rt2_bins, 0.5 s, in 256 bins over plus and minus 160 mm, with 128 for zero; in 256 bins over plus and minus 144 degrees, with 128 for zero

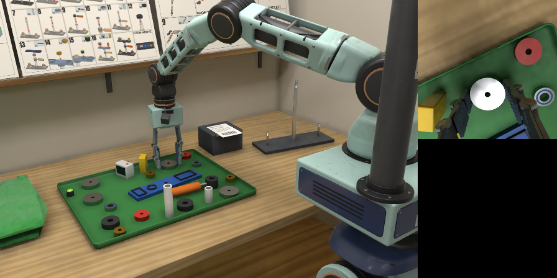R 648 182 26, 0 0 -100, -18 -98 0, 53. Base. Camera -451 705 568, 79 -49 -36, -53 -85 -2

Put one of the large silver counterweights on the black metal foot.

0 124 121 171 128 128 128 174 128 128 128
